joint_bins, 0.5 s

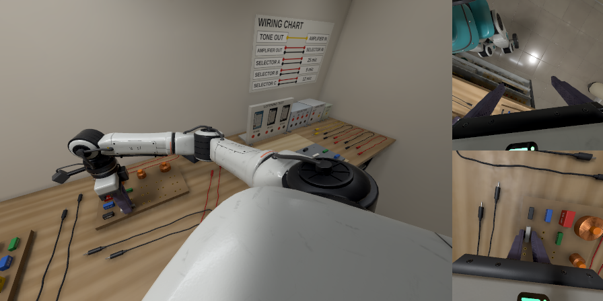R joints 73 32 -69 74 -107 97 -17, 560 -219 895, 0 0 -100, 82 -57 0, 21. L joints 144 77 -102 126 125 -115 55, 270 330 1143, 0 0 -100, 0 100 0, 128. Torso joints 370. Base. Head -64 35. Camera 108 -79 1357, 36 -74 -57, -90 -44 0

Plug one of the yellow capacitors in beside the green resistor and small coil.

137 148 136 156 140 146 136 57 128 128 128 128 128 128 128 255 128 128 128 128 128 128
